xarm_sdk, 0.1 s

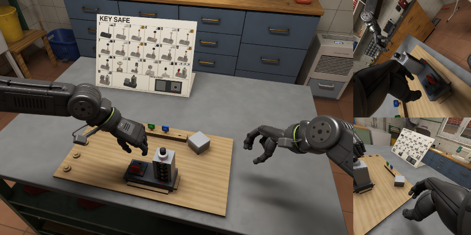R 508 -267 142, -17 37 -91, 91 42 0, 34, tips 12 16 104, 20 63 105, 5 63 105, -8 34 55, -18 33 50. L 466 42 106, 16 0 -99, 0 100 0, 18, tips 13 -18 104, 12 -61 105, 6 -36 62, -9 -34 55, -18 -33 49. Base. Camera 82 -174 638, 70 18 -69, 24 -97 -1
right.set_servo_cartesian([507.7, -266.8, 141.8, 179.8, -23.8, 115.2])
right.set_gripper_position(359)
right.move_thumb(12.2, 16.0, 103.8)
right.move_index(20.0, 62.6, 104.8)
right.move_middle(5.1, 62.7, 105.0)
right.move_ring(-8.3, 33.8, 55.5)
right.move_little(-18.3, 33.0, 49.8)
left.set_servo_cartesian([465.5, 41.8, 106.4, 180.0, 9.4, 179.9])
left.set_gripper_position(189)
left.move_thumb(12.6, -18.0, 104.3)
left.move_index(12.3, -60.9, 105.1)
left.move_middle(5.6, -36.2, 61.8)
left.move_ring(-8.7, -34.2, 55.2)
left.move_little(-18.2, -32.9, 49.4)
base.move(0.0, 0.0, 0.0)

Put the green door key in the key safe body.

right.set_servo_cartesian([508.2, -266.9, 141.5, 179.9, -23.8, 115.2])
right.set_gripper_position(358)
right.move_thumb(12.4, 16.1, 103.8)
right.move_index(20.0, 62.5, 104.8)
right.move_middle(5.1, 62.8, 105.0)
right.move_ring(-8.4, 34.0, 55.1)
right.move_little(-18.2, 33.2, 49.1)
left.set_servo_cartesian([535.8, 46.8, 101.0, 180.0, 9.5, 179.9])
left.move_thumb(11.9, -18.6, 104.4)
left.move_index(12.3, -60.5, 105.1)
left.move_middle(5.6, -36.3, 62.0)
left.move_ring(-8.7, -34.2, 55.3)
left.move_little(-17.9, -33.0, 49.8)
base.move(-0.2, 0.1, 0.0)
